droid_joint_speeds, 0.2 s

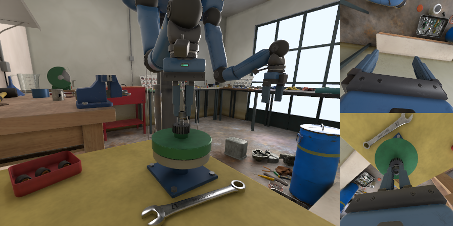R joints 12 28 81 0 -110 -167, 583 -320 174, -1 0 -100, -43 -90 1, 18. L joints 3 12 104 0 -115 -3, 494 238 162, 0 0 -100, 0 100 0, 94. Torso joints 834. Base. Camera 906 -532 248, -86 47 -20, 48 88 1

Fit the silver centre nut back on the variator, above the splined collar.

[-0.01, -0.02, 0.02, 0.00, 0.04, -0.02, 1.00, 0.01, 0.00, -0.01, 0.00, 0.00, 0.00, 0.00, 0.000, 0.000, 0.000, 0.00]
